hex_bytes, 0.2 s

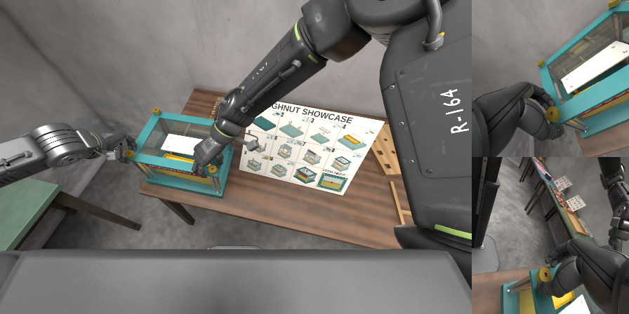R -72 457 239, -2 100 0, -84 -2 -54, 35, tips 13 15 105, 20 63 106, 5 63 106, -8 34 53, -18 33 48. L -331 463 295, 0 100 -2, -3 -2 -100, 35, tips 13 -15 105, 20 -62 105, 5 -63 105, -8 -34 54, -18 -33 48. Base. Head 0 58. Camera 668, 0 85 52, 100 0 0

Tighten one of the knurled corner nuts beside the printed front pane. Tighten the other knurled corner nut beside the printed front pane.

8037E280280F7FE5859288008008008008008008008008008007FF80C80080380F80C7EF7F68098035658FE8008008008008008008008008008017FF814800800800800800800800800
